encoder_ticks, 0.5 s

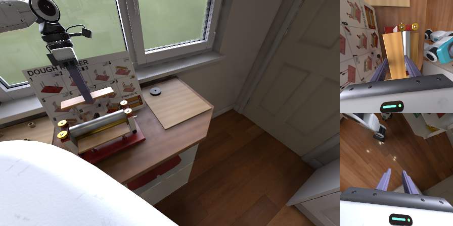R joints 133 73 -118 120 -73 96 121, 361 -340 1061, 0 0 -100, 97 23 0, 40. L joints 11 105 -9 92 118 -98 -25, 324 504 1060, -11 -23 -97, -42 -87 25, 57. Torso joints 390. Head 30 45. Camera 141 41 1362, 61 35 -71, 50 -87 0
3565,2884,706,3409,1215,3144,3420,40,2176,3247,1942,3095,3395,929,1761,57,390,2390,2560

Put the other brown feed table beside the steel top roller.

3565,2885,706,3409,1215,3143,3420,40,2184,3206,1844,3134,3348,1019,1719,47,391,2390,2560
